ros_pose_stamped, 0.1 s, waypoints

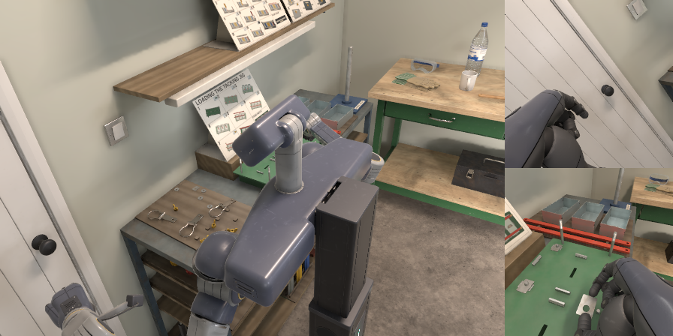R 397 -710 133, 53 1 -85, 1 -100 0, 15, tips 18 26 107, 17 66 108, 6 45 64, -10 43 57, -21 41 52. L 329 428 312, 46 -12 -88, -85 23 -48, 51, tips 15 -2 124, 14 -92 125, 6 -44 74, -10 -40 66, -21 -39 59. Base. Camera -333 617 1038, 50 -66 -57, -82 -56 -7
right_pose: {position: {x: 0.3975, y: -0.7098, z: 0.1325}, orientation: {x: -0.962, y: -0.004, z: -0.274, w: 0.003}}
right_gripper: {position: 0.0146}
right_thumb: {thumb_x: 0.0176, thumb_y: 0.0257, thumb_z: 0.1073}
right_index: {index_x: 0.0173, index_y: 0.0659, index_z: 0.1084}
right_middle: {middle_x: 0.0061, middle_y: 0.0446, middle_z: 0.0641}
right_ring: {ring_x: -0.0103, ring_y: 0.0425, ring_z: 0.0572}
right_little: {little_x: -0.0215, little_y: 0.0410, little_z: 0.0522}
left_pose: {position: {x: 0.3288, y: 0.4283, z: 0.3117}, orientation: {x: -0.590, y: 0.768, z: -0.197, w: 0.151}}
left_gripper: {position: 0.0512}
left_thumb: {thumb_x: 0.0148, thumb_y: -0.0016, thumb_z: 0.1242}
left_index: {index_x: 0.0144, index_y: -0.0920, index_z: 0.1253}
left_middle: {middle_x: 0.0063, middle_y: -0.0435, middle_z: 0.0739}
left_ring: {ring_x: -0.0096, ring_y: -0.0400, ring_z: 0.0663}
left_little: {little_x: -0.0215, little_y: -0.0388, little_z: 0.0594}
base: {forward: 0.0000, left: 0.0000, turn_left: 0.000}

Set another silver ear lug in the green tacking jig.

right_pose: {position: {x: 0.3812, y: -0.7335, z: 0.1078}, orientation: {x: -0.961, y: -0.017, z: -0.274, w: 0.004}}
right_gripper: {position: 0.0000}
right_thumb: {thumb_x: 0.0168, thumb_y: 0.0287, thumb_z: 0.1052}
right_index: {index_x: 0.0180, index_y: 0.0598, index_z: 0.1055}
right_middle: {middle_x: 0.0061, middle_y: 0.0446, middle_z: 0.0651}
right_ring: {ring_x: -0.0103, ring_y: 0.0425, ring_z: 0.0582}
right_little: {little_x: -0.0215, little_y: 0.0416, little_z: 0.0515}
left_pose: {position: {x: 0.3289, y: 0.4293, z: 0.3114}, orientation: {x: -0.590, y: 0.768, z: -0.197, w: 0.150}}
left_thumb: {thumb_x: 0.0148, thumb_y: -0.0015, thumb_z: 0.1242}
left_middle: {middle_x: 0.0063, middle_y: -0.0435, middle_z: 0.0738}
left_ring: {ring_x: -0.0097, ring_y: -0.0402, ring_z: 0.0656}
left_little: {little_x: -0.0212, little_y: -0.0393, little_z: 0.0591}
base: {forward: 0.0001, left: 0.0000, turn_left: 0.000}
